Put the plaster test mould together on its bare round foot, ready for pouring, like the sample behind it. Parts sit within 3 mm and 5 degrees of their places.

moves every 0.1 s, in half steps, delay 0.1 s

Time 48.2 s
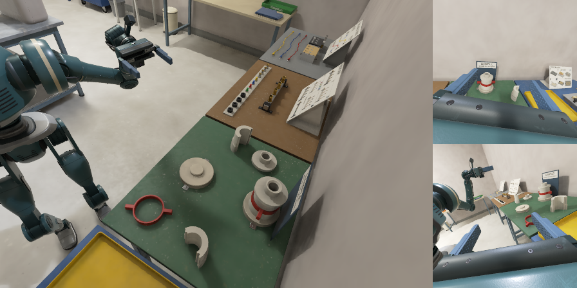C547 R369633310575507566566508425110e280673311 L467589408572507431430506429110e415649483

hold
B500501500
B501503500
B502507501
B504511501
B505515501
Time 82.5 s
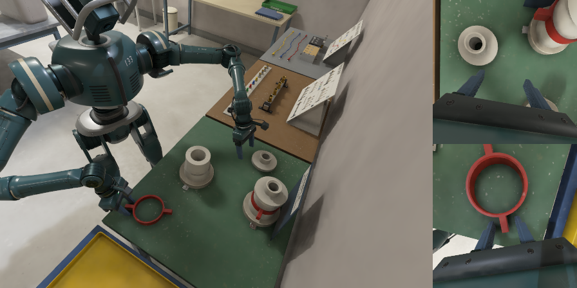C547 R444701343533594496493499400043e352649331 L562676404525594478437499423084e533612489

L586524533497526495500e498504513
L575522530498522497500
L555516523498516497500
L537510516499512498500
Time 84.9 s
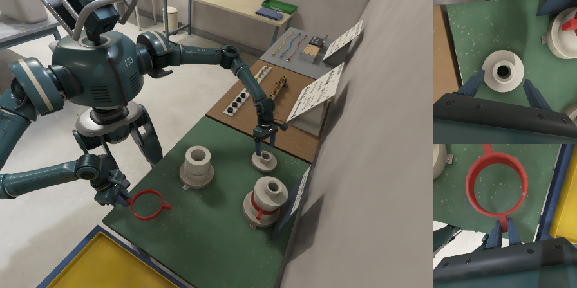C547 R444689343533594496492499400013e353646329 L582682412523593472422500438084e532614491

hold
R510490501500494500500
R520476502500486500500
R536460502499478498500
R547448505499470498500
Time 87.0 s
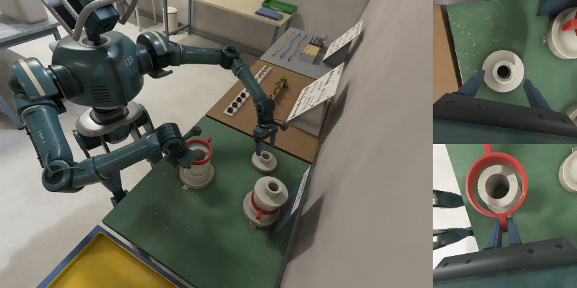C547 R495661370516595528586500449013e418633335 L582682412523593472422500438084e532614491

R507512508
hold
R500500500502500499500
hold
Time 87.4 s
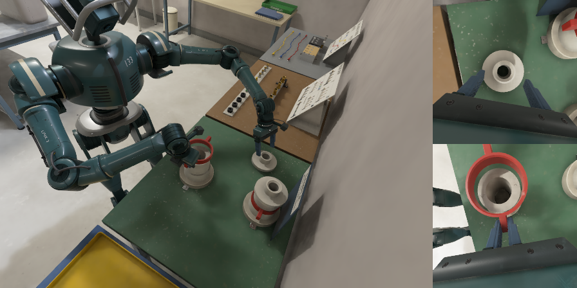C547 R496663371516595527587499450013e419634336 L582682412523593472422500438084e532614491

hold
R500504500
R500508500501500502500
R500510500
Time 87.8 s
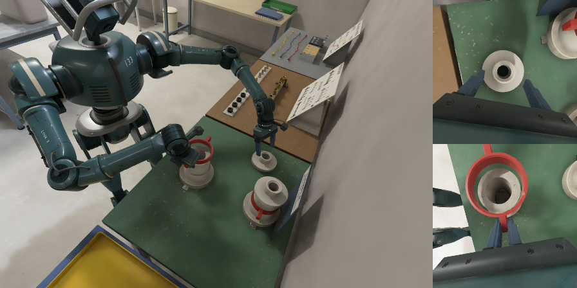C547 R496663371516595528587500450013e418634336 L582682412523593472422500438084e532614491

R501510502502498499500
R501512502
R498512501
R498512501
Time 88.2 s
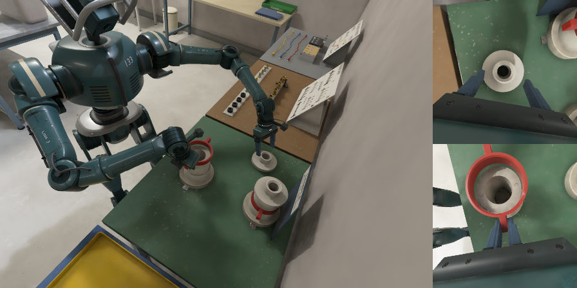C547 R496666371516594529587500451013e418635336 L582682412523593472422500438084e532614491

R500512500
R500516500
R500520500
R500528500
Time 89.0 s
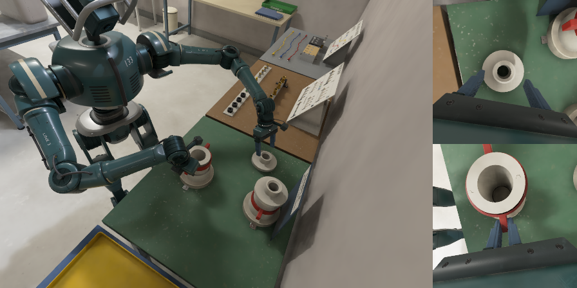C547 R496677371516594529587500451013e416640337 L582682412523593472422500438084e532614491

R500532500
R500522500
R500516500
R500510500
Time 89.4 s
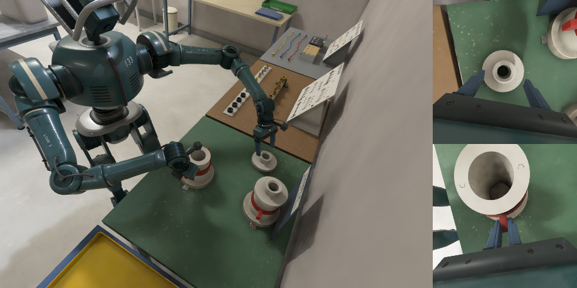C547 R496682371516595528587500451013e415642338 L582682412523593472422500438084e532614491

R501506502
hold
hold
hold
R500500500501500502521
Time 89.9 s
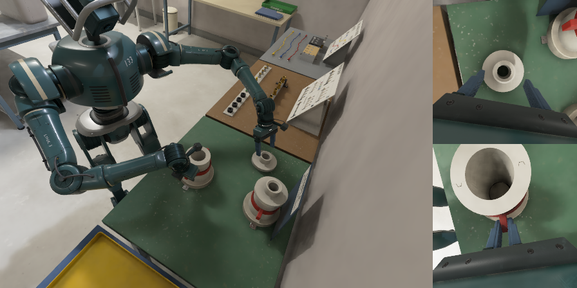C547 R496683372516594528587500451013e415643338 L582682412523593472422500438084e532614491

hold
hold
hold
hold
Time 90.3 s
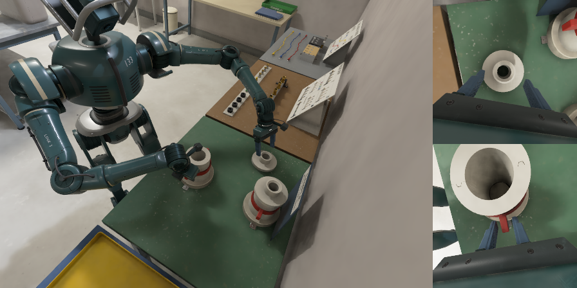C547 R496683372515594529587501451034e415643338 L582682412523593472422500438084e532614491

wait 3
R497486495 L503516498
R493470488497500499500 L508532493
R487448473489502497500 L510544490
R477438460481502495500 L511546487
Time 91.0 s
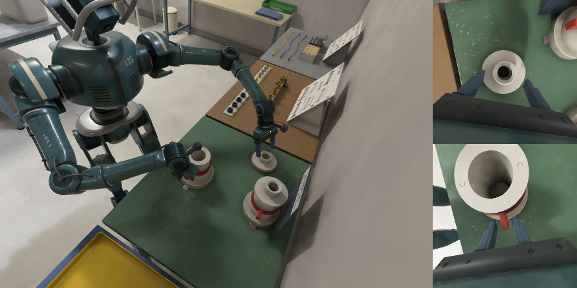C547 R495679370516595528587500451034e414640336 L583686411522593472422500438084e533616488

R465444439473504493500e464470466 L510542490
R451460424467504491540e448480463 L507530492
R444472415467504491540e437480460 L504516495
R442478416467504491540
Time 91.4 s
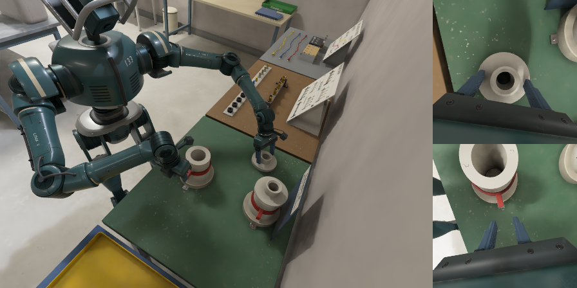C547 R489669359521597510586487450038e408636330 L585693409522593472422500438084e533619484

R446482423470504492540
R455486434473502493540
R466490450481502495540
R478492466486502496536
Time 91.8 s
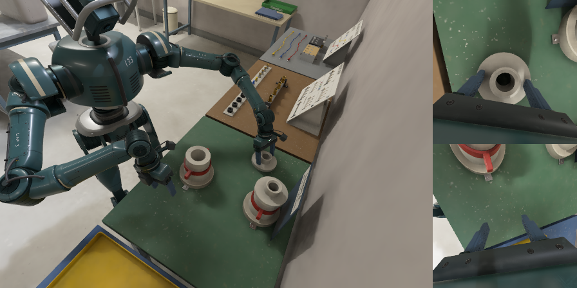C547 R478665343528595489583470453074e395632323 L585694409522593472422500438084e533619484

R489496481
hold
hold
hold
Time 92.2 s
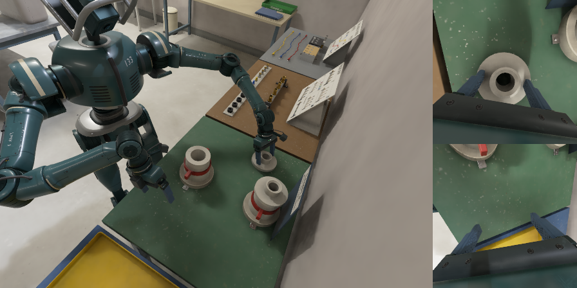C547 R475664338529594483582466454110e390631322 L585694409523593472422500438084e533619484

L500500500502500499460
L500500500502500499460
L499500498500500500460
L499500498500500500460
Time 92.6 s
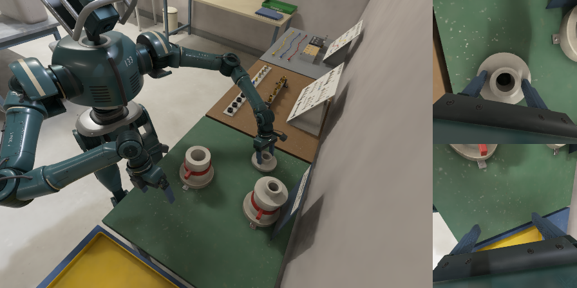C547 R475664338529594483582466454110e390631322 L585694409523593472422501438070e533619484

L500500500500500500460
L500500500500500500490
L500498500500500500490
L500488500500500500490
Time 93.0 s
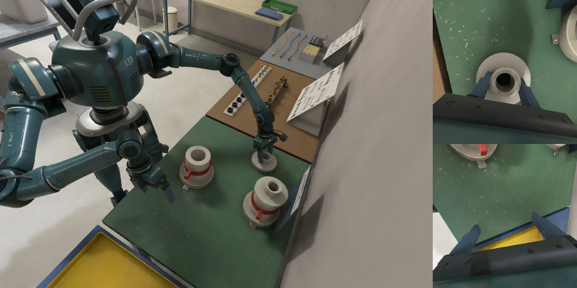C547 R475664338529594483582466454110e390631322 L585694409523593472422501438055e533619484

L500476500
L500458500
R498500501 L500450500
L502454499
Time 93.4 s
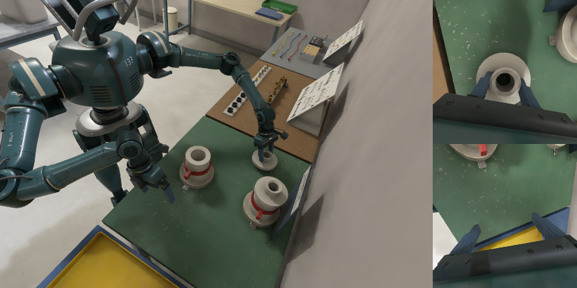C547 R475664338529594483582466454110e390631322 L585688409523593472422501438055e533617485

L499468498
L500482500
hold
hold
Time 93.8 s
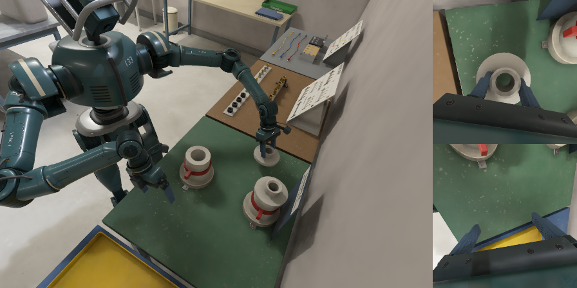C547 R474664338529594483582466454110e390631322 L585683409523593472422501438055e533615486

hold
L484488496500502500500
L464476491
L440460484500504500500
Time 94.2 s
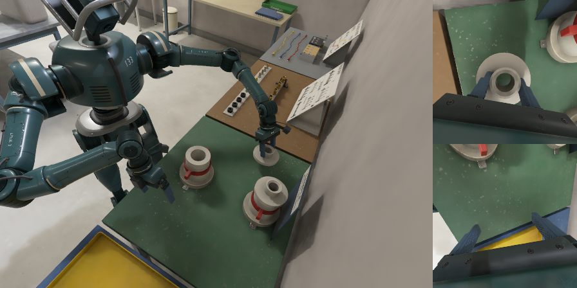C547 R475664338529594483582466454110e390631322 L583682409523593472421501438055e533615487

L421450479500504500500
Re500500500 L409442474500506500500e497474518
L404440475500506500500e497470511
L402442474500506500500
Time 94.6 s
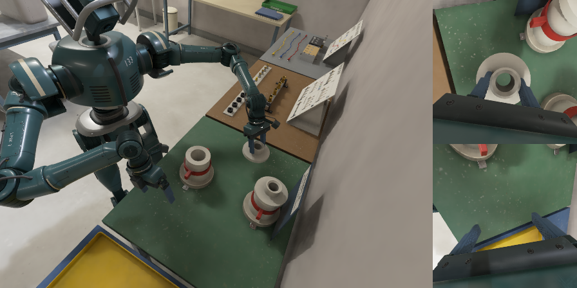C547 R474664338529594483582466454110e390631322 L567671404522593471419501441055e532611491

L399446473501506502500
L398452472501506502500
L395458471501506502500
L392466470500506500500
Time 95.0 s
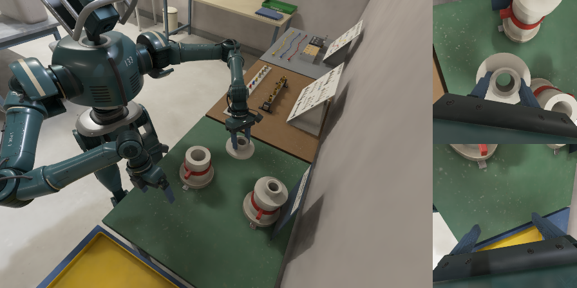C547 R474664338529594483582466454110e390631322 L546661399521593471417501444055e532606490

L391470471498506501500
L390478469498506501500
L391484471e503480441
L396490473501504502500e502478439
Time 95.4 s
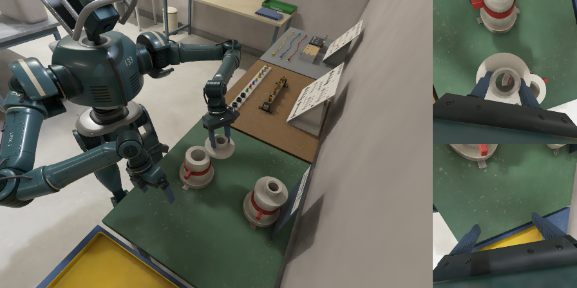C547 R474664338529594483582466454110e390631322 L524655392520593469415501447055e533604483

L407494475501506502500
L433504484
L459512489500502500500
L484510496
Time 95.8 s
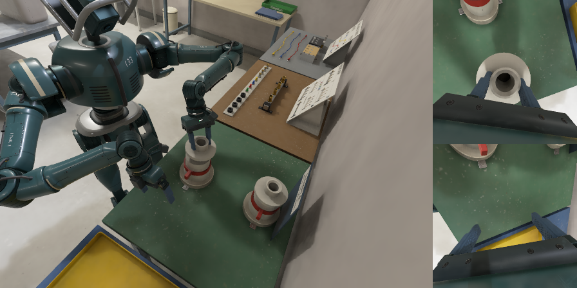C547 R474664338529594483582466454110e390631322 L506656388519593469414501450055e533601470

L495504499
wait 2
L500500500
L502504499
L501506497
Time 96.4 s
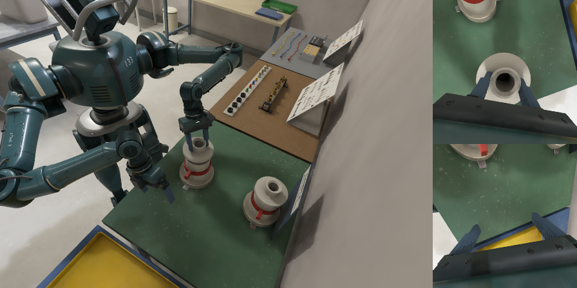C547 R474664338529594483582466454110e390631322 L505656387518593469414500450055e533601469

L501508497
L501508497
L502508499
L500508500
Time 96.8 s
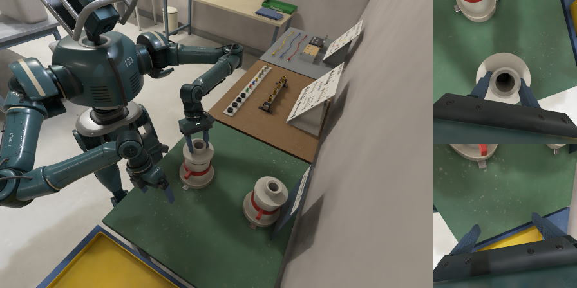C547 R474664338529594483582466454110e390631322 L506658387518593469414500450055e533602469

L500510500
L500510500
L500510500
L500508500
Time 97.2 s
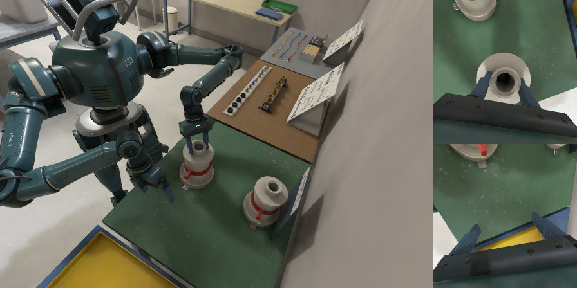C547 R474664338529594483582466454110e390631322 L506660387518593469414500450055e533603469

L500508500
L500506500
L500506500
hold
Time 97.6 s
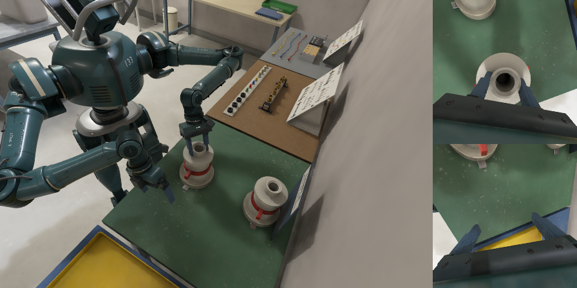C547 R474664338529594483582466454110e390631322 L506662387518593469414500450055e533604468

hold
L498502501500500500521
hold
hold
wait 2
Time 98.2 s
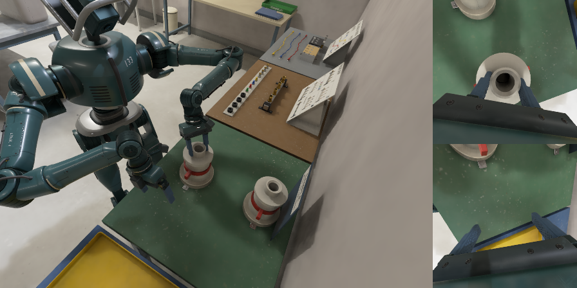C547 R474664338529594483582466454110e390631322 L506663387519593469414500450055e533604468

L500500500
hold
hold
hold
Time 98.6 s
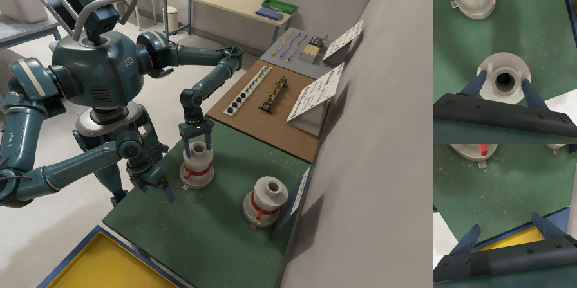C547 R474664338529594483582466454110e390631322 L506663387519593469414500450076e533604468

hold
L499484505
L495466512
L491442524502500499500
L491428540506500499534e496462525
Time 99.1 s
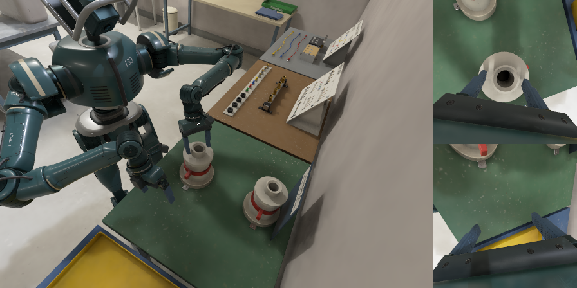C547 R474664338529594483582466454110e390631322 L505658388519593469414500450076e533603470

L503430561508500498500e494460550
L516444579510500497500
L528462592511498498500
L534474598511498498500
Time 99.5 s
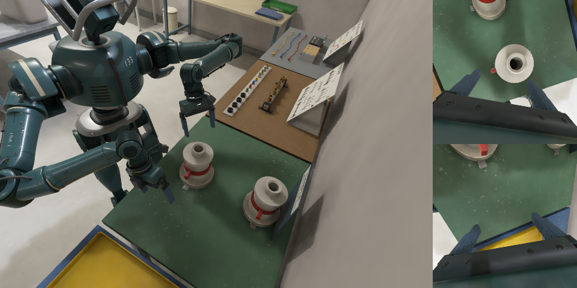C547 R474664338529594483582466454110e390631322 L506645402520594474414505450104e532596479

L535482593508498498500
L531486581508498498500
L524490560506500499500
L517494541506500499500
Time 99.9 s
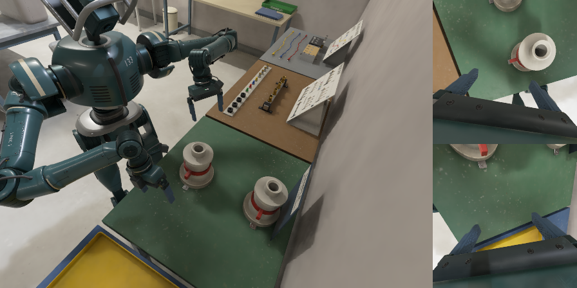C547 R474664338529594483582466454110e390631322 L513641420522595479415508449110e529599499

L509496520
hold
L500500500
hold
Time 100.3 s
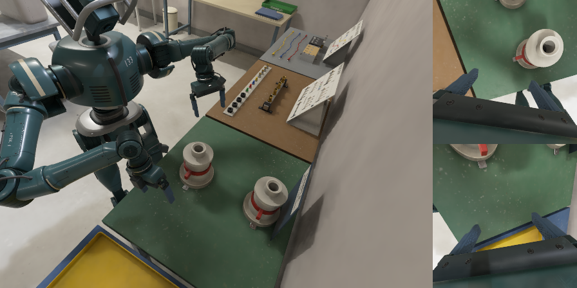C547 R474664338529594483582466454110e390631322 L515640424522596481414510449110e527600504

hold
hold
hold
hold
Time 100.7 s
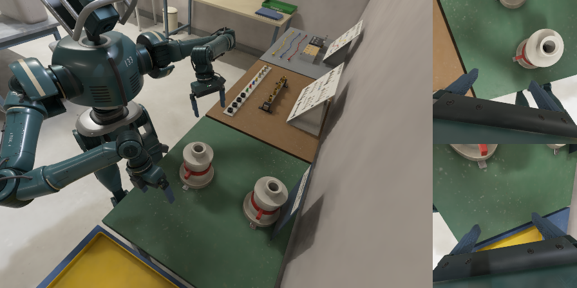C547 R474664338529594483582466454110e390631322 L514640424522596481415510449110e527600504

hold
hold
hold
hold
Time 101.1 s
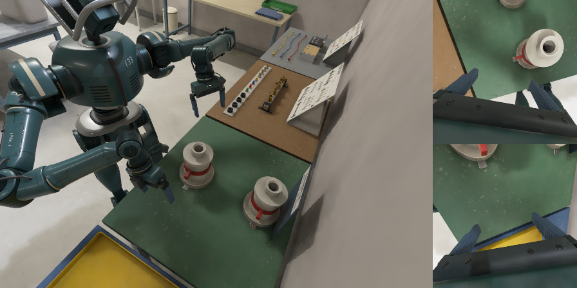C547 R474664338529594483582466454110e390631322 L514640424522596481415510449110e527600504

done
